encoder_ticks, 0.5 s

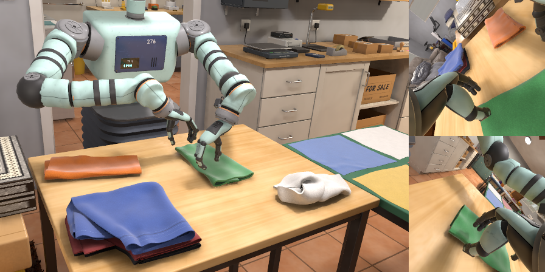R joints 69 47 -60 109 99 -61 1, 455 -6 860, 1 10 -99, 11 99 10, 40, tips 12 13 104, 18 66 105, 3 66 105. L joints 74 14 -28 57 91 -98 -11, 615 -4 859, -1 10 -99, -21 97 10, 40, tips 12 -13 104, 18 -65 106, 4 -66 105. Torso joints 192. Base. Camera 1412 -520 1311, -79 49 -37, 51 86 6
2834,2580,1366,3283,3172,1356,2064,40,12,13,104,18,66,105,3,66,105,2889,2212,1728,2691,3086,938,1919,40,12,-13,104,18,-65,106,4,-66,105,192,0,0,2048

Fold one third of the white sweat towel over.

2925,2627,1345,3331,3121,1292,2336,41,12,13,104,18,66,105,3,66,105,2826,2288,1751,2894,3061,957,2119,41,12,-13,104,18,-65,106,4,-66,105,192,0,0,2048
